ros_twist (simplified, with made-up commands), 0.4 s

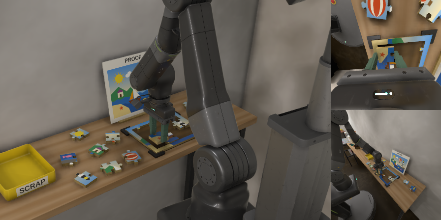R 449 -42 46, 0 -2 -100, 99 15 0, 47. Base. Camera -574 586 822, 73 -47 -49, -51 -86 5

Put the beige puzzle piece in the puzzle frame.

twist: {linear: {x: 0.000, y: 0.004, z: -0.014}, angular: {x: 0.00, y: 0.00, z: 0.00}}
gripper: {position: 0.041}
cmd_vel: {linear: {x: 0.000, y: 0.000}, angular: {z: 0.000}}
